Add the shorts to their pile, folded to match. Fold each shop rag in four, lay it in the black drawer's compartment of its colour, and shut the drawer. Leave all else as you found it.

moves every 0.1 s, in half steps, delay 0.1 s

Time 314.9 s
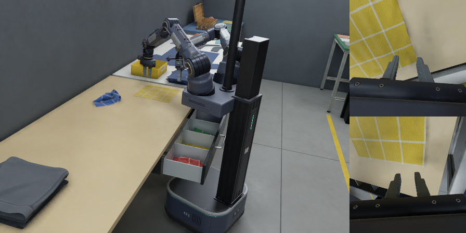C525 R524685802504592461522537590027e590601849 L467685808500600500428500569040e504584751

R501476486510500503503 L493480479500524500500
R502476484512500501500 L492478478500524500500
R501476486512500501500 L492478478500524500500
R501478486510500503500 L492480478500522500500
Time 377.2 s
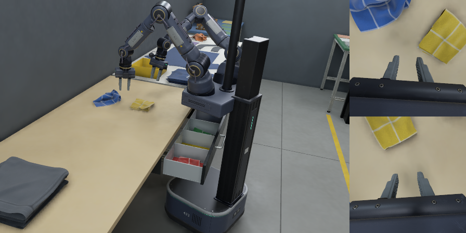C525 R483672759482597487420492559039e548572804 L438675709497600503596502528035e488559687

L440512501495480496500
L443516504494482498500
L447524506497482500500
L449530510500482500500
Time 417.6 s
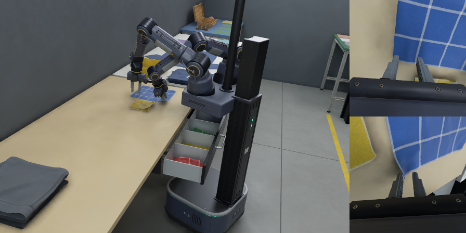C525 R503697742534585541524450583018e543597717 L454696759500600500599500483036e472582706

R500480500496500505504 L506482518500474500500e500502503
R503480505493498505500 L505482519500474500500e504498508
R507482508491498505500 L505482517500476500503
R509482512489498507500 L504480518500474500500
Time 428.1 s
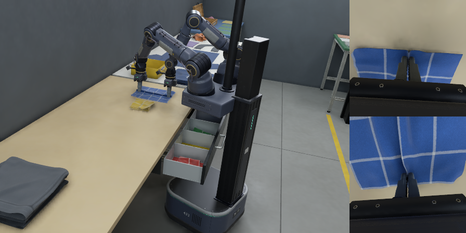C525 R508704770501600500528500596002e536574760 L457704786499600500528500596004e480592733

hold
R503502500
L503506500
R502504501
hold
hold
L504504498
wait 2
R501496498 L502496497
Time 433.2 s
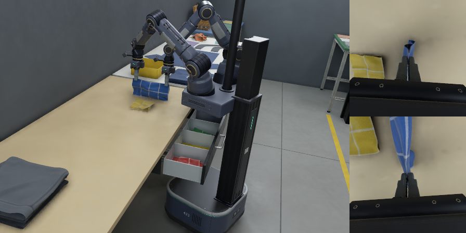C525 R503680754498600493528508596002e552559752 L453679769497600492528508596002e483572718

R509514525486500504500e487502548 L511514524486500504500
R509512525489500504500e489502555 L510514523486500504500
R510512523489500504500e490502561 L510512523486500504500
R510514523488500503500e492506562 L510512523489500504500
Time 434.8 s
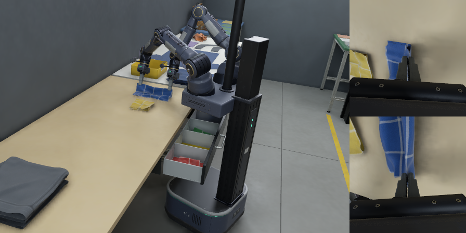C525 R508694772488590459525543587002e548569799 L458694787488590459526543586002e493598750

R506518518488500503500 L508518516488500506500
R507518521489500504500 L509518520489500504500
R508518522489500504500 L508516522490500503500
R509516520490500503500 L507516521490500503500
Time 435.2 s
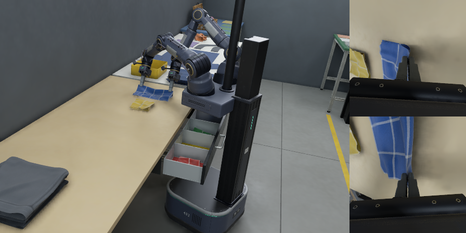C525 R509698776486586452524551583002e549575811 L459698791485586451524551583002e497609756

R508514519493500502500 L506516518492500501500
R504510514496500502500 L504512514493500502500
R504508511496500502500 L505506509
R503504505 L505502504
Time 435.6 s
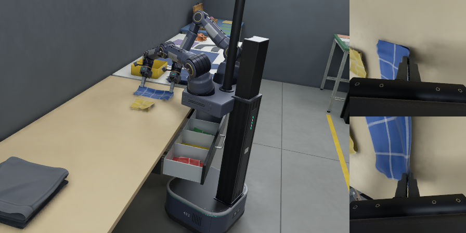C525 R511701780485584447524555580002e551580818 L460701795484583447524556580002e501622760

hold
hold
hold
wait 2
R500500497 L501498493
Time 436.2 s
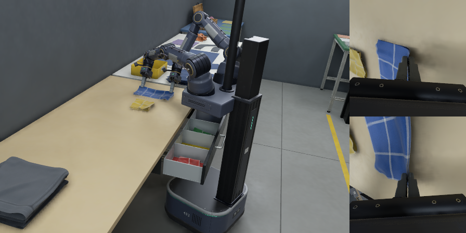C525 R511701781484583447523556580002e552581819 L461701796484583447524556580002e502625761

hold
hold
hold
R500500497500500500514 L502500497500500500514
hold
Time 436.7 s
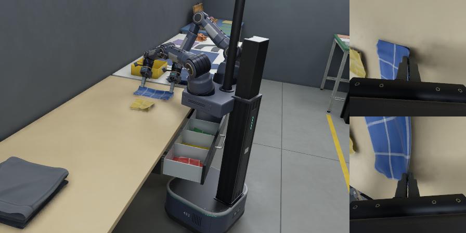C525 R511701781484583447523556580002e552581819 L460701796484583447524556580002e502624761

hold
R501498498
hold
hold
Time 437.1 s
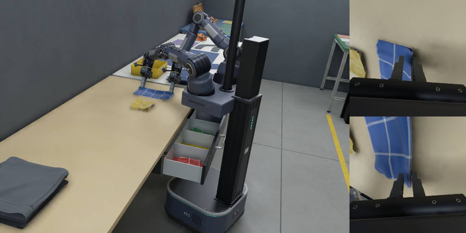C525 R511702781484583447523556580016e551581819 L461701796484583447524556580016e502624761

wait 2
R503486505 L505484504
R506472515500500500504 L506472512500500500504
R508462522 L509460517
R507460523500498500506 L510458516500502500506
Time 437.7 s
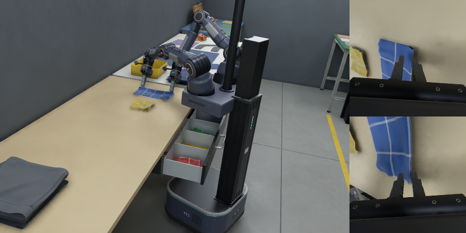C525 R511698783484583447523556580016e553579819 L461698798484583447524556580016e503625761

R506466518504492501500 L508466503504508498500
R504476514508486499507 L505476491507514495507
R502482507511482499500 L505480478509518492500
R499484507513480500500 L505484474511520493500
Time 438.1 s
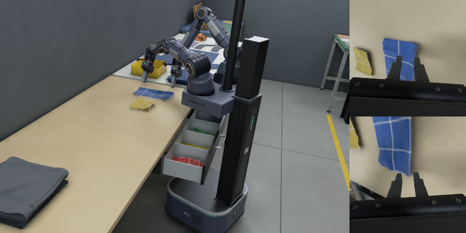C525 R512692787488585449518553583023e556573816 L462692798482585450530553579024e503616761

R501484508513480503500 L505482471512522491500e471414462
R501484508513480503504 L507484472512522491503e475426460
R502486507513480500500 L504484472512522491500
R499484507513478500500 L505484471511522493500
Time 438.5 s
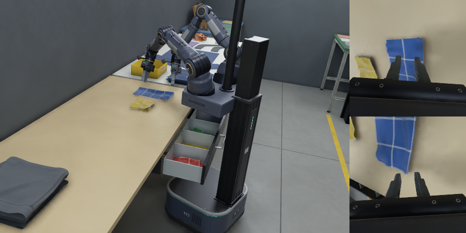C525 R512689789495590456503544590027e555568810 L463688793480590462547543577027e497594752

R499484507514478501500 L505484471509520492500
R501484508514478501503 L507484472510520490504
R501486508513480500500 L507484472512522491500
R501486508513480500500e494488469 L507484472511522493500
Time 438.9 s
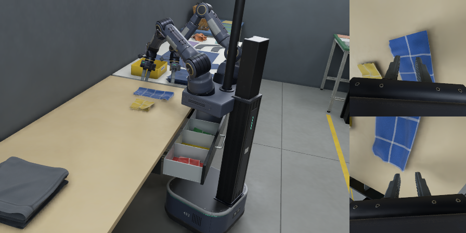C525 R512686791501594465489535593030e554565804 L464685787480594471561534571031e494583744

R499484507514480501500 L507484472511522493500
R499484507513480503504 L505484474510520490503
R501484508512478501500 L505484474510520490500
R501484511513478500500 L505484474511520493500
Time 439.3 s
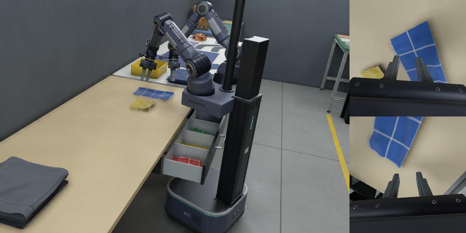C525 R512683792504596472477528593034e554563800 L465683782482596480572527565034e492577736

R500484510514478501500 L508484473511522493500
R499484507514480501500 L508486473511522493500
R495488506510480503500 L509490476509522492500
R486494504503478505503 L511494480508522493503
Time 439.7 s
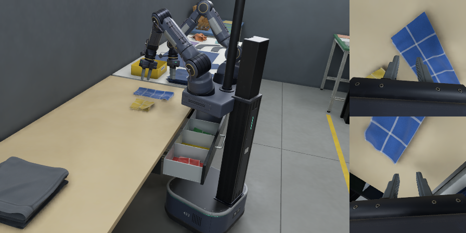C525 R512680795507598483463519591034e555560795 L466680777485598490582518554034e490571727

R482498504499478507500 L509498482508522496500
R482498504498476509500 L509498482508524496500
R480498502498476509500 L511498483508524496500
R479498501498478509500 L511498483508524496500
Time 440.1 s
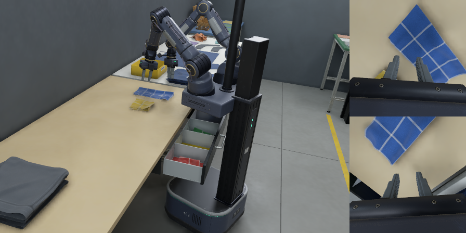C525 R507680796504599483445516582037e554561797 L468680773487599499591512539037e488567718

R479500501498478509500 L511500483508524496500
R479500501498478509500 L509498482508524496500
R479500501498476509500 L511500480508524496500
R480498502497478510500 L512498481508522496500
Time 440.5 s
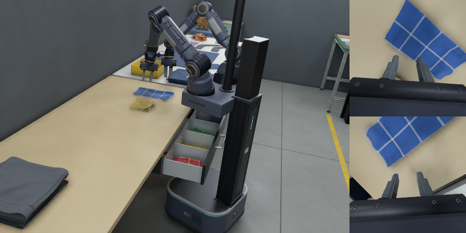C525 R503680796501598482434514574037e554563799 L470680770490599506597508525037e486566712

R480498502495478509500 L512500481508522496500
R480498502498478509500 L511498483507524498500
R479500501498476509500 L511498483507524498500
R480500502498478509500 L512498481508524496503
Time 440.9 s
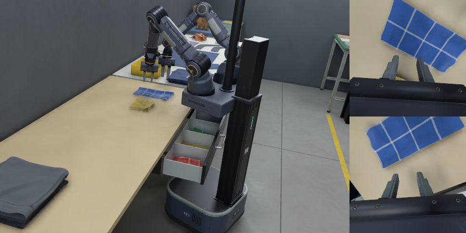C525 R499680796498598481422511561037e554565802 L472680767494599513600505509037e485566706

R480498502498478509500 L512498481508524496500
R480498502498476509503 L512500481508524496500
R479498501498476509500 L514500483508524496500
R480500502498478509500 L512498481508522496500
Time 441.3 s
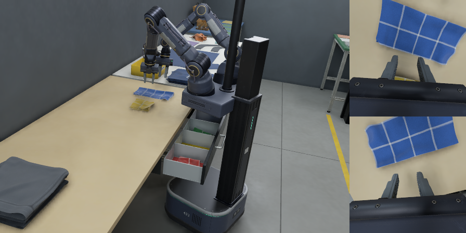C525 R494680797496598478412507547037e553567805 L474680763499598519600502492040e482566698

R482498501498478509500 L511498483508522496500
R484498500497480508500 L510498485507520495500
R484498500497484508500 L510500487505518497500
R489500501499488504500 L509498489504514498500
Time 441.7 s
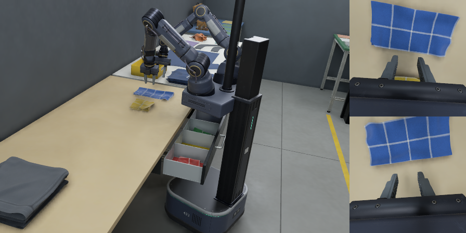C525 R490680797494597476406502533040e552570809 L476680760506597524597500477040e480568691

R494498501500492503500 L508498493503508500500
hold
hold
L501498498500500500500
hold
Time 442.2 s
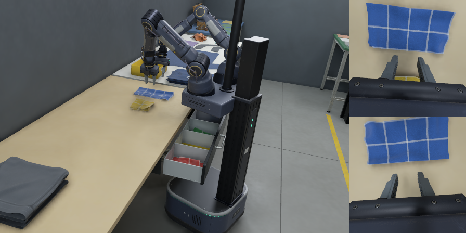C525 R489680798493597475404501529040e552571810 L477680759507597525596500472040e479568688

hold
L502500501
hold
hold
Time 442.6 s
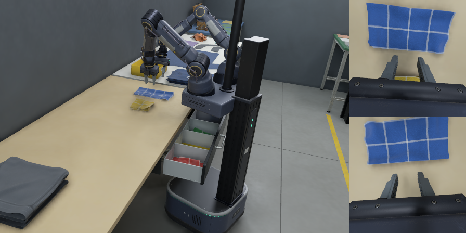C525 R489680798493597475404501529040e552571810 L477680759507597525596500472040e479569688

R503500500 L503500500
R502508494 L505508504
R500520487 L507518508
R498532480e478516493 L506530512
R495538478499498502500e475520490 L506538515e479528529
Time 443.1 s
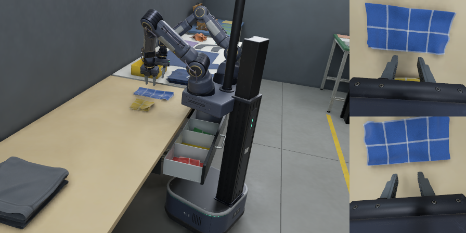C525 R488682796493597475404501529040e551572809 L477682759507597525596500472040e478570689

R494542475e472524490 L508542516
R493542474e473528492 L508544516
R493542474e475528493 L509542517
R495542473 L509544517
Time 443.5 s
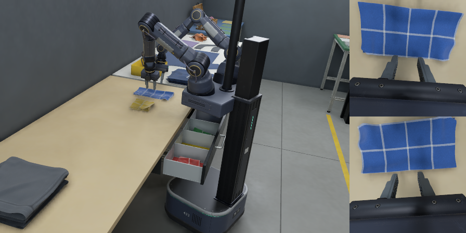C525 R487691791493596475404500528040e544578807 L478692763507597525596500472040e474576698

R496542476 L508542516
R496542479 L506542512
R497534488 L505532507
R501524496 L502522501
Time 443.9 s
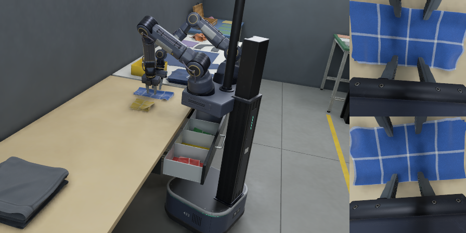C525 R485700787493596475404500528040e540583806 L479700766507597525596500472040e473580704

R503512500 L502512501
R503504500
hold
hold
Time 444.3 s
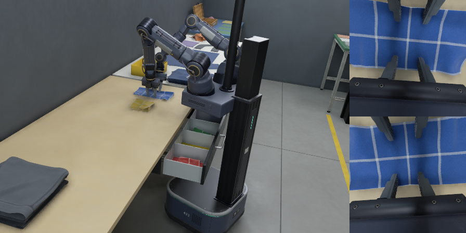C525 R485703786493596475404500528040e539585806 L479703767507597525596500472040e472582706

hold
hold
L502498501
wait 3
L503500500
R501502498 L503502500
R501504498 L502504501
R501506498 L502504501
